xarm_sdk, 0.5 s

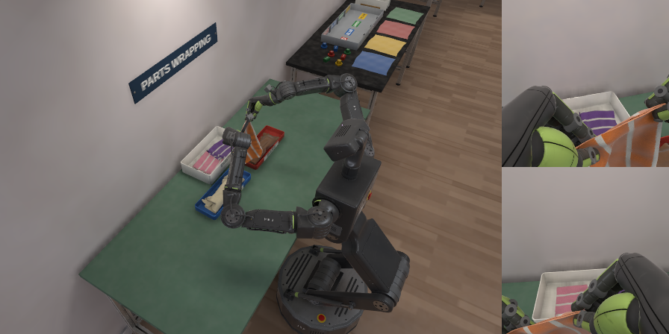R 539 -76 367, 18 61 -78, 95 -30 -1, 0, tips 13 40 125, 22 51 126, 3 52 126, -13 46 122, -28 49 109. L 538 8 320, 3 -66 -75, -100 -2 -3, 0, tips 14 -37 125, 21 -50 125, 4 -48 126, -12 -47 121, -27 -49 109. Base. Camera -171 995 1407, 38 -57 -73, -84 -54 -1
right.set_servo_cartesian([539.4, -76.0, 366.8, -179.3, -39.2, 72.3])
right.set_gripper_position(0)
right.move_thumb(12.7, 40.1, 125.3)
right.move_index(21.6, 50.6, 125.7)
right.move_middle(3.5, 51.8, 126.3)
right.move_ring(-12.8, 46.5, 121.9)
right.move_little(-27.8, 49.0, 109.3)
left.set_servo_cartesian([537.7, 8.2, 320.0, -178.0, -41.3, -90.5])
left.set_gripper_position(0)
left.move_thumb(14.3, -36.5, 125.3)
left.move_index(20.7, -49.7, 125.4)
left.move_middle(3.9, -48.1, 126.4)
left.move_ring(-12.3, -47.2, 121.5)
left.move_little(-27.2, -49.0, 109.2)
base.move(0.0, 0.0, 0.0)

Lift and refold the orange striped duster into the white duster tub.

right.set_servo_cartesian([539.3, -76.2, 365.0, -181.8, -43.9, 82.0])
right.move_thumb(17.1, 61.2, 117.6)
right.move_index(20.0, 39.4, 121.6)
right.move_middle(4.3, 44.4, 122.5)
right.move_little(-27.7, 49.6, 109.3)
left.set_servo_cartesian([538.2, 14.4, 329.7, -176.9, -30.9, -91.7])
left.move_thumb(16.5, -58.3, 117.6)
left.move_index(19.7, -39.0, 121.7)
left.move_middle(4.6, -41.9, 123.2)
left.move_ring(-12.3, -47.1, 121.5)
left.move_little(-27.1, -49.0, 109.3)
